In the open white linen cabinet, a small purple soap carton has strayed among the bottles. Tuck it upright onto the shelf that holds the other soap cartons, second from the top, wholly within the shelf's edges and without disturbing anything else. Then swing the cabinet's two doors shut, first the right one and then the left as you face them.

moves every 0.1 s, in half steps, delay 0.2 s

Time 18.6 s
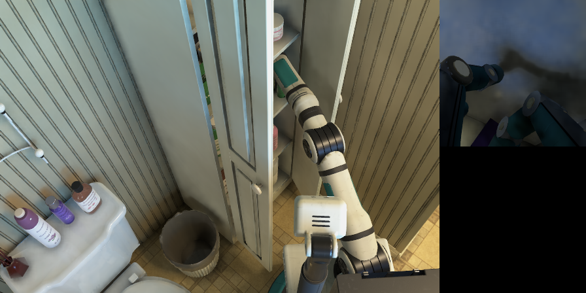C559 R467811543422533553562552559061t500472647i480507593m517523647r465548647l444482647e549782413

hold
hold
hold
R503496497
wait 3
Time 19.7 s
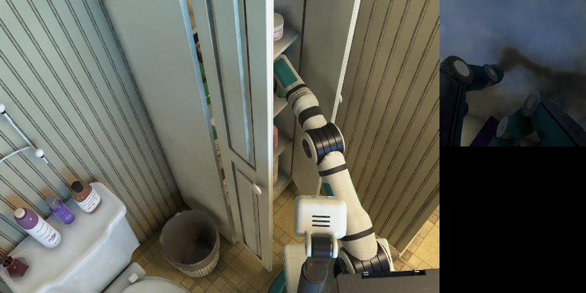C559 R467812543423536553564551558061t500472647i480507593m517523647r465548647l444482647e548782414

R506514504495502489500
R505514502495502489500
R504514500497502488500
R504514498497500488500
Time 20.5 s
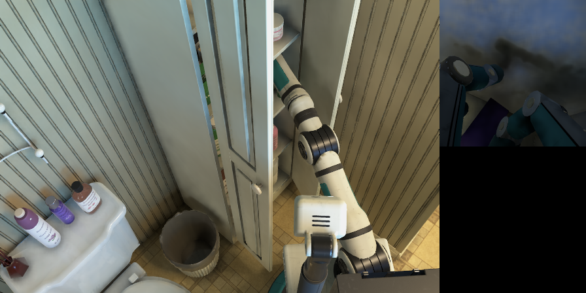C559 R468820545432552552573542554061t500472647i480507593m517523647r465548647l444482647e546789416

R500518496499502487500
R500516496500502489500
R498518496500502489500
R499518498499504487500
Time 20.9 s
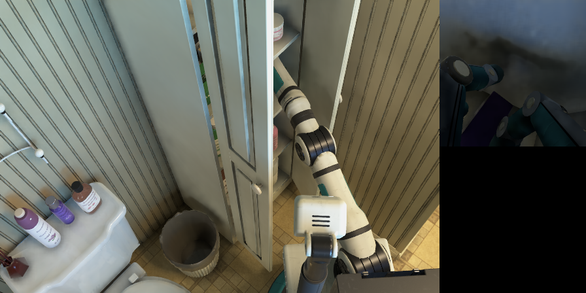C559 R468825544438559552578535553061t500472647i480507593m517523647r465548647l444482647e544791417

R498518496500504489500
R498514496501502491500
hold
hold
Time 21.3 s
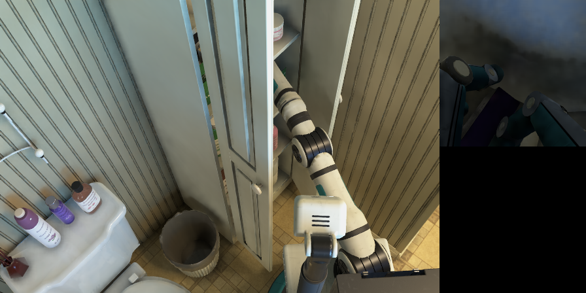C559 R467829544444563553581529551061t500472647i480507593m517523647r465548647l444482647e541793417

hold
Rr508489501l512504501
Rr506492502
Rr506492502l512504501
Rr506491501l512504500
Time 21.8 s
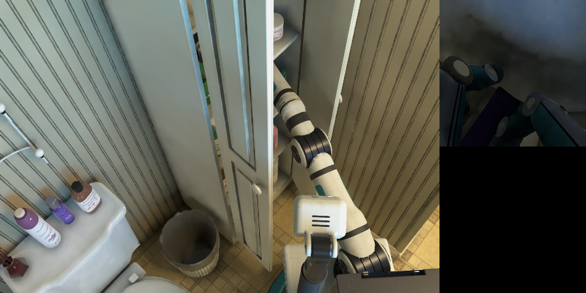C559 R467829544444564553581529551056t500472647i480507593m517523647r470542647l451484647e541793417

Rr507490500l512504499
Rr507490499l512504499
Rr507490499
Rr507490498l509503499
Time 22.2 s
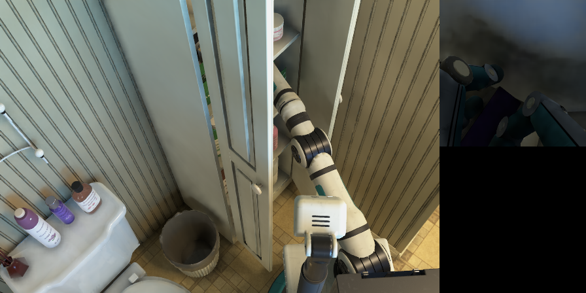C559 R467829544444564553581529551049t500472647i480507593m517523647r477533648l464488647e541793417

Rr506489498l511505498
Rr505487498l511507498
Rr503485497l511510496
Rl508513496
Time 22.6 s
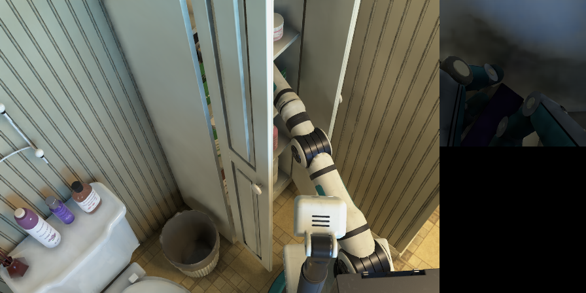C559 R467829544444564553581529551044t500472647i480507593m517523647r483529648l471487647e541793417

Rr500486496l505514495
R501492493499496503500
R499486487498492505500
R496482485497488508500
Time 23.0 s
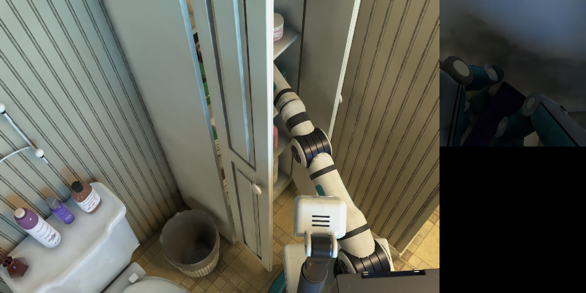C559 R467829544443564552580529552043t500472647i480507593m517523647r485529649l472488646e542793417

R493480483496486511500
R493480483495486513500
R495478483496486515500
R496478485496488515500
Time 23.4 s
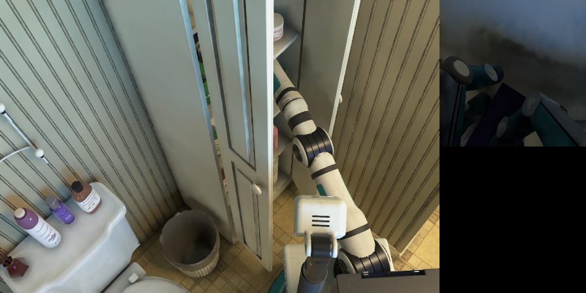C559 R465825541434561545573537558043t500472647i480507593m517523647r485529649l471488646e543794418

R496474485498490516500
R498470486502492519500
R502462490504496520500
R508462492506500519500
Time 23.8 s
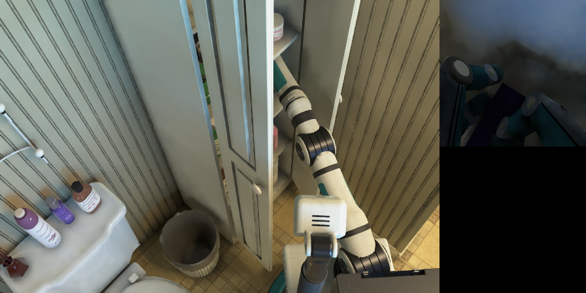C559 R463820538424552538563546563043t500472647i480507593m517523647r486529649l471488646e545792418

R510462493506504519500
R515462494506504519500
R517464495507504517500
R515470496513502510500
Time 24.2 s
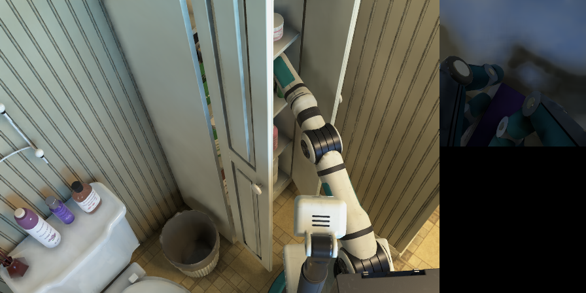C559 R465811537417537542556552564043t500472647i480507593m517523647r486529649l471489646e549783414

R513476494519498505500
R512480493522496499500
R511482491521496498500
R511482489523496497500
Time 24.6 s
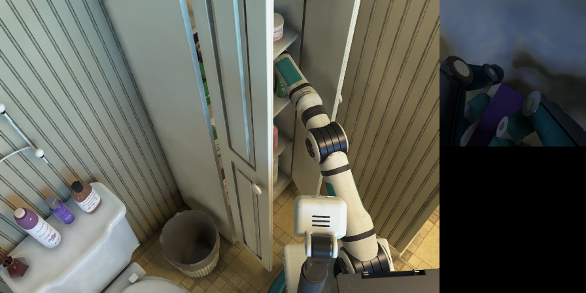C559 R467807537416530546554546570043t500472647i480507593m517523647r486529649l470489646e551777411

R513484490526498495500
R514482487528500494500
R513482486526502495500
R514480481526504495500
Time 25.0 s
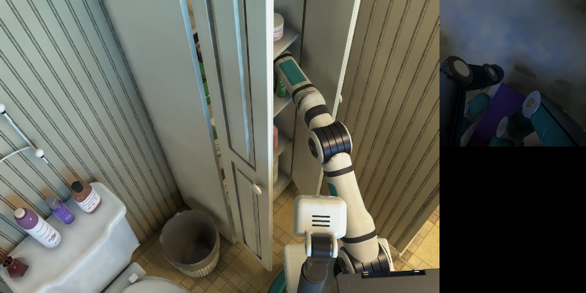C559 R470803535416523549555530578043t500472647i480507593m517523647r486529649l470489646e552772408

R515478478528504494500
R515478478526504495500
R514482483522504495500
R509488490
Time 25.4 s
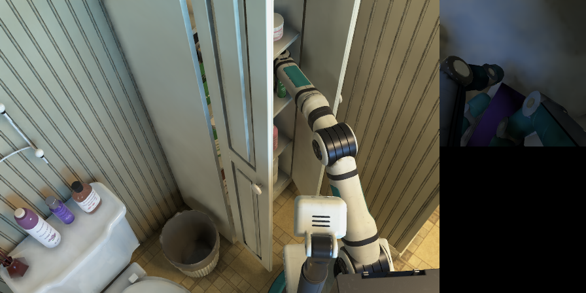C559 R473799531419516556558512581043t500472647i480507593m517523647r485529649l471489646e554765402

R505494496504500498500
R501498497
hold
hold
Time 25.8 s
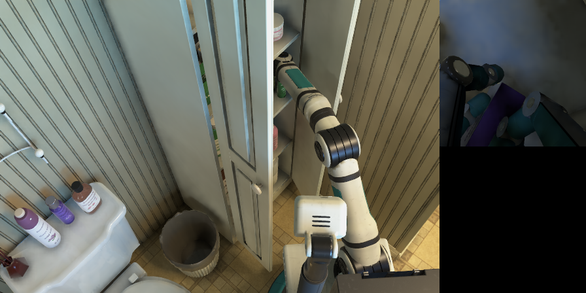C559 R473798530419514557559506581043t500472647i480507593m517523647r485529649l471489646e554763400

hold
R506492493508500499500
R510488487514500498500
R512484482519500498500
R511484480523500497500
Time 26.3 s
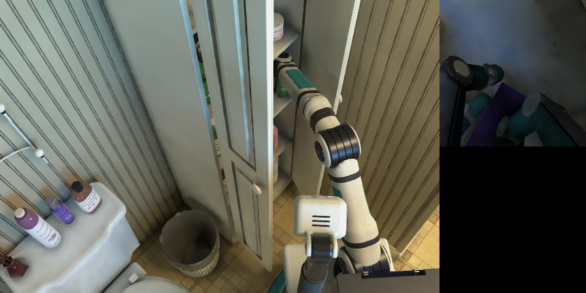C559 R474797529419512558559501581043t500472647i480507593m517523647r485529649l471489646e555762399

R513484479524500496500
R514482477526500495500
R516484476526502495500
R516484476526502495500
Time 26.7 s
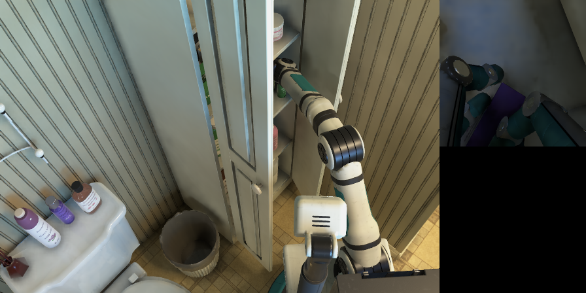C559 R477794525420504559558485580043t500472647i480507593m517523647r485529649l471489646e556759395

R516486476526502495500
R517486473526504495500
R520490470525506493500
R522490469527506493500
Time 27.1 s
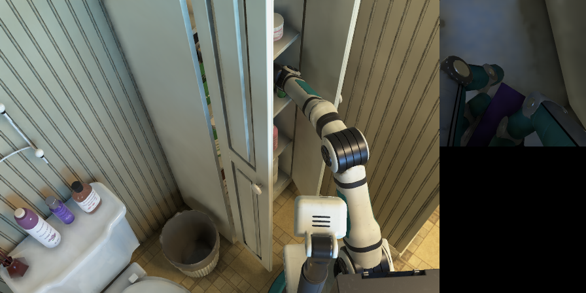C559 R480791520421495561559468574043t500472647i480507593m517523647r485529649l471489646e557755391

R524494464527506491500
R528496458524508490500
R534498446521508489500
R539500438518508486500
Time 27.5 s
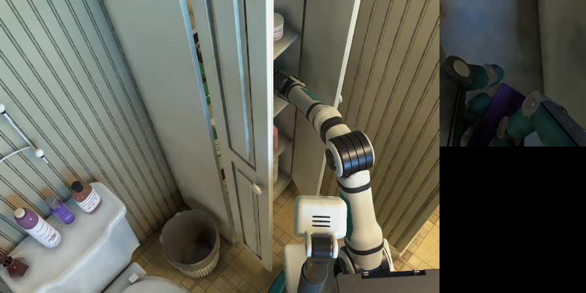C559 R485790512424488564560450563043t500472647i480507593m517523647r485529649l471489646e559751385

R541502439511508480500
R538506442505508476500
R539506449500508474500
R540506452495506474500
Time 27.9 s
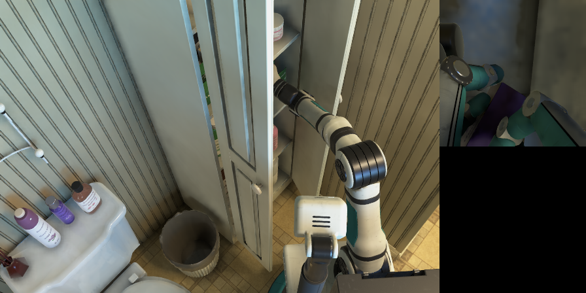C559 R493792499427493568556437554043t500472647i480507593m517523647r485529649l471489646e564744373

R545504452492506475500
R547504452487506480500
R543500453481506486500
R538496456475504493500
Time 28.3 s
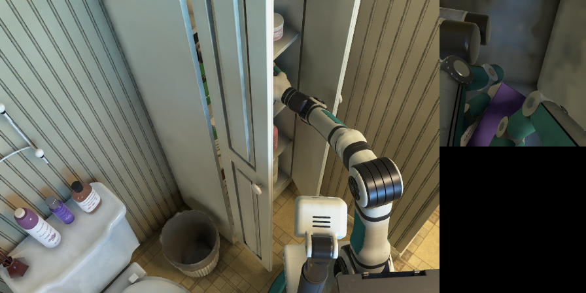C559 R503794489430509571547431555043t500472647i480507593m517523647r485529649l471488646e569740357

R533490460474504500500
R529486461472506506500
R527480462472506510500
R525474463472506510500
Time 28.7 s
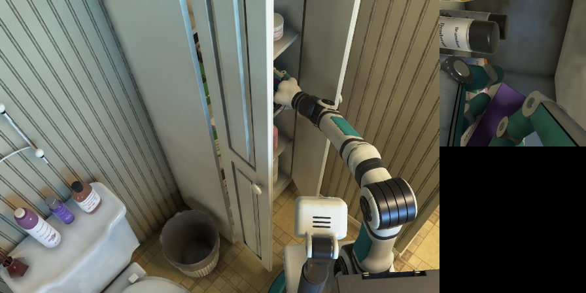C559 R510793480433524570548442566043t500472647i480507593m517523647r485529649l471489646e572738345

R524468464472506510500
R521462463470508511500
R519458463468508512500
R514450468469506509500
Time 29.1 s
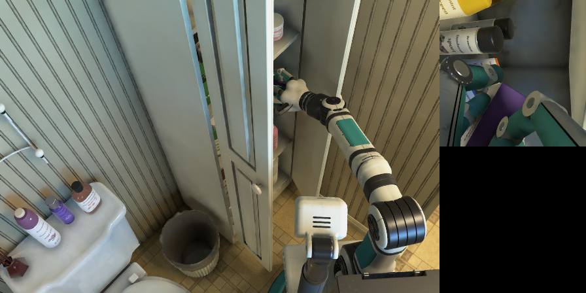C559 R515787472434534567556462574043t500472647i480507593m517523647r485529649l471489646e574738333

R507442471467506505500
R500436474465506504500
R494428476465508504500
R489424479466510502500
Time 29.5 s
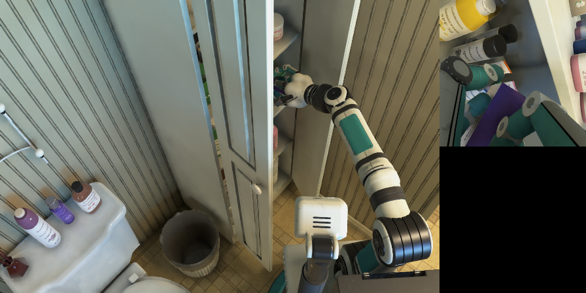C559 R516775465435546561561483577043t500472647i480507593m517523647r485529649l471489646e575739327

R485420480467512499500
R484420483467514499500
R478418485467514499500
R469422494468514501500
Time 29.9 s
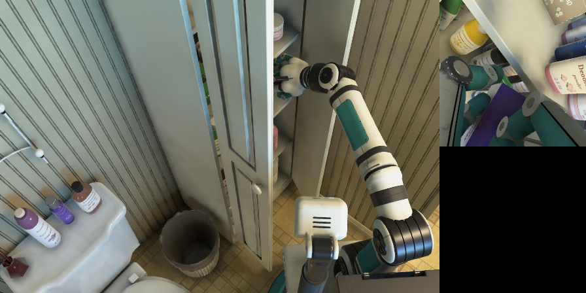C559 R513759461441560553568502573043t500472647i480507593m517523647r485529649l471489646e575739331

R451436508473514503500
R438454522477512503500
R433474531483510505500
R434490535487508506500
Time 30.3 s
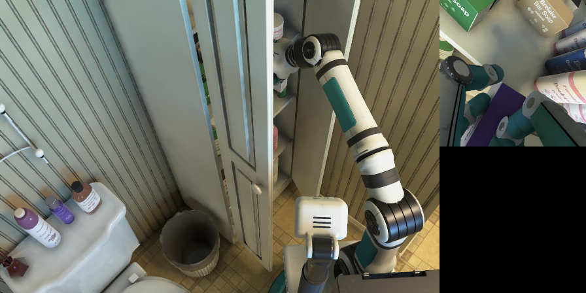C559 R503745462445571545575517564043t500472647i480507593m517523647r486529649l471489646e571738345

R447496529493504505500
R461498521495502504500
R481496511
hold
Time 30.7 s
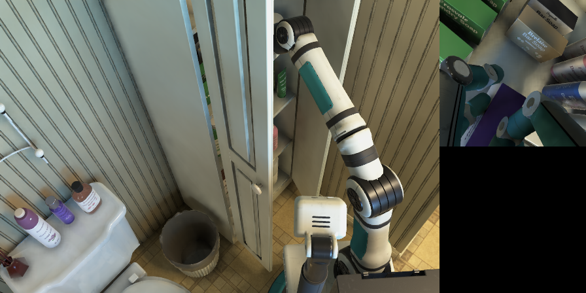C559 R491745469445572542577524559043t500472647i480507593m517523647r486529649l471489646e565740358

hold
hold
R487502510500498500500
R470506522497494499500
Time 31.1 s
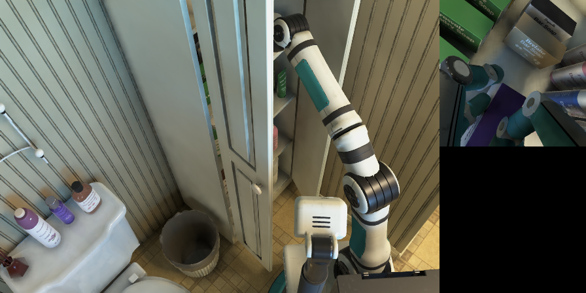C559 R490745469445572542577525559043t500472647i480507593m517523647r486529649l471489646e564740359

R459512531494490496500
R460512533494490496500
R472512525497492497500
R486510513
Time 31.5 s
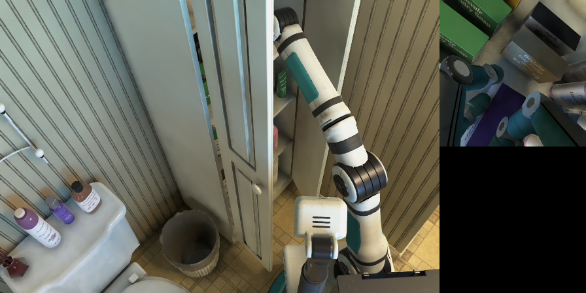C559 R481747475444575536574525563043t500472647i480507593m517523647r486529649l471489646e558745371

R495510504
R496510502
R498506501
hold
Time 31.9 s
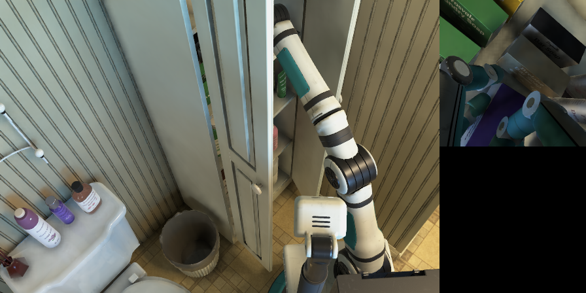C559 R479750478444575535573525564043t500472647i480507593m517523647r486529649l471489646e556746374

hold
hold
Ri503499511r493510501l490497500
Ri505498514l491497500
